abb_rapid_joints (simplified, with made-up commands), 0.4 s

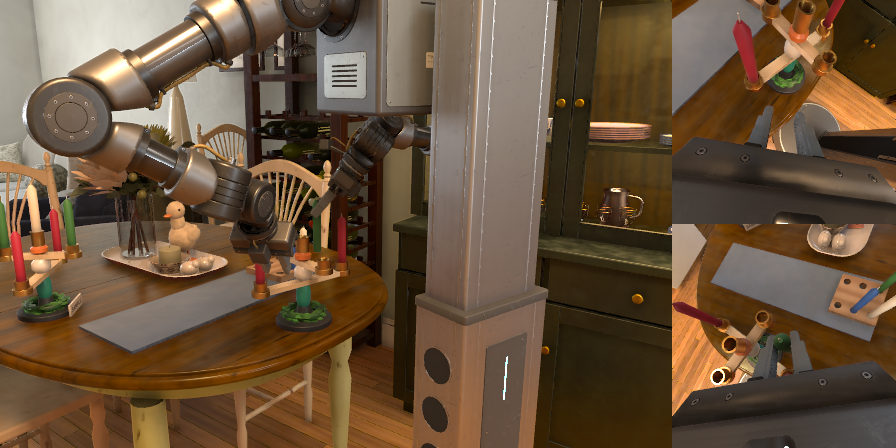R joints 37 20 -73 123 -57 -65 -86, 369 23 238, 40 49 -77, 78 -63 1, 18. L joints 8 67 -101 135 36 -31 -164, 195 232 185, 43 -48 -76, -75 -66 0, 30. Torso joints 905. Base. Camera -740 749 525, 79 -56 -23, -58 -82 0
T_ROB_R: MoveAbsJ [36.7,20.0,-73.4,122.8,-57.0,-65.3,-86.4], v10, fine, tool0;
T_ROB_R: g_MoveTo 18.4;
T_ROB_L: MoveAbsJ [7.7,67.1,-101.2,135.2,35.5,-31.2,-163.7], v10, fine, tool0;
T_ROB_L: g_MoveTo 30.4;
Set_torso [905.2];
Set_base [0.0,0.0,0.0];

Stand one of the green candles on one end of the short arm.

T_ROB_R: MoveAbsJ [50.4,8.1,-90.6,131.3,-73.3,-61.9,-60.5], v300, fine, tool0;
T_ROB_R: g_MoveTo 9.3;
T_ROB_L: MoveAbsJ [7.7,67.1,-101.2,135.1,35.5,-31.1,-163.6], v10, fine, tool0;
